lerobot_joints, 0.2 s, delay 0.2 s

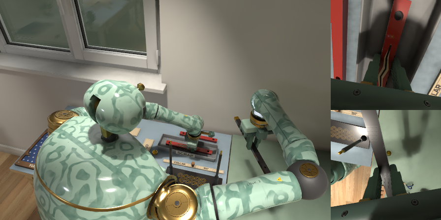R joints 116 48 -99 96 139 -114 38, 509 -265 314, -1 -1 -100, 74 -68 0, 17. L joints 82 -1 -108 48 98 -74 8, 596 35 22, 19 7 -98, -92 -34 -20, 22. Torso joints 302. Base. Camera -201 -424 1032, 60 49 -64, 62 -78 -1
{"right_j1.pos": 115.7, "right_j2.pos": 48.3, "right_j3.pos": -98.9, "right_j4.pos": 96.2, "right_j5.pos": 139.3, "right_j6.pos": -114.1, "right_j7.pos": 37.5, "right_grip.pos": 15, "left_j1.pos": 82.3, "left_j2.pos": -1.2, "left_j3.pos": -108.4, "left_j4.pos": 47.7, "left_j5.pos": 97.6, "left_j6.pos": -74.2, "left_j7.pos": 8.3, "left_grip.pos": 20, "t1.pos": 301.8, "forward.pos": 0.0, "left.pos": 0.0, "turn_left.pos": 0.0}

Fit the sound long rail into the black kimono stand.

{"right_j1.pos": 115.7, "right_j2.pos": 48.3, "right_j3.pos": -99.0, "right_j4.pos": 96.2, "right_j5.pos": 139.4, "right_j6.pos": -114.1, "right_j7.pos": 37.6, "right_grip.pos": 0, "left_j1.pos": 88.6, "left_j2.pos": 3.8, "left_j3.pos": -106.8, "left_j4.pos": 58.8, "left_j5.pos": 100.8, "left_j6.pos": -80.4, "left_j7.pos": 14.6, "left_grip.pos": 33, "t1.pos": 301.9, "forward.pos": 0.2, "left.pos": 0.0, "turn_left.pos": 0.0}
